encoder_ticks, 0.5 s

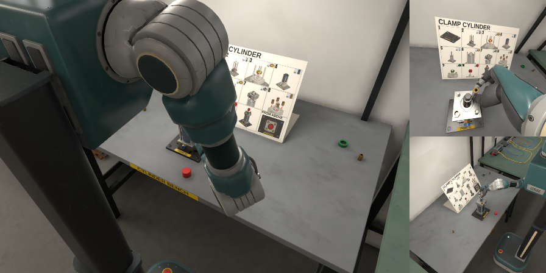R joints 10 12 -54 115 -19 -83 89, 430 83 196, 19 40 -90, 90 -44 -1, 1, tips 14 35 124, 16 58 125, 7 44 64, -10 41 57, -21 41 52. Torso joints 899. Base. Camera -219 -387 771, 61 42 -67, 52 -85 -6
2157,2179,1439,3356,1830,1105,3063,1,14,35,124,16,58,125,7,44,64,-10,41,57,-21,41,52,899,0,0,2048

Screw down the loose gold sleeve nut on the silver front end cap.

2224,2286,1439,3365,2063,1249,2888,4,14,33,124,16,59,125,7,44,65,-10,41,58,-21,41,53,899,0,0,2048
